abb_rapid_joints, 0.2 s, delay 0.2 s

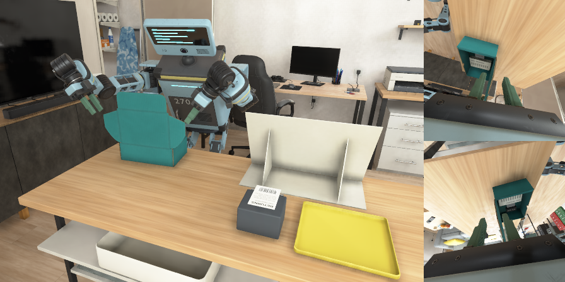R joints 119 22 -38 47 84 -110 -62, 667 -208 1017, -1 57 -82, -100 1 2, 36. L joints 118 20 -36 47 84 -111 -60, 663 196 1018, -4 -58 -81, 100 0 -4, 36. Torso joints 315. Base. Camera 1659 563 1350, -89 -25 -37, -28 96 1
T_ROB_R: MoveAbsJ [118.6,21.6,-37.6,47.2,84.0,-110.1,-61.6], vmax, fine, tool0;
T_ROB_R: g_MoveTo 35.6;
T_ROB_L: MoveAbsJ [118.2,20.3,-36.4,47.1,84.0,-110.8,-60.4], vmax, fine, tool0;
T_ROB_L: g_MoveTo 36.1;
Set_torso [315.2];
Set_base [0.0,0.0,0.0];

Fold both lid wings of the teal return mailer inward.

T_ROB_R: MoveAbsJ [117.6,21.9,-38.6,49.1,85.1,-108.8,-60.5], vmax, fine, tool0;
T_ROB_R: g_MoveTo 32.6;
T_ROB_L: MoveAbsJ [117.5,20.4,-37.7,48.5,84.6,-109.7,-59.7], vmax, fine, tool0;
T_ROB_L: g_MoveTo 33.1;
Set_base [-0.1,0.1,0.0];
